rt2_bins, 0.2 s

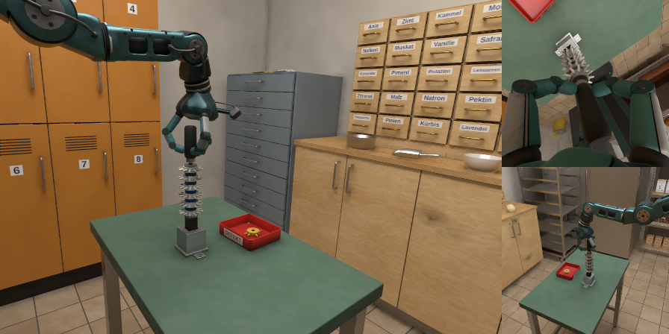R 636 15 246, -25 -14 -96, -84 -46 29, 25, tips 0 -23 135, 17 10 134, -17 10 135. Base. Camera 325 -635 391, 59 78 -23, 80 -60 4

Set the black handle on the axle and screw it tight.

0 128 127 128 128 129 168 208 128 127 128 129 129 128 127 129 127 128 128 128
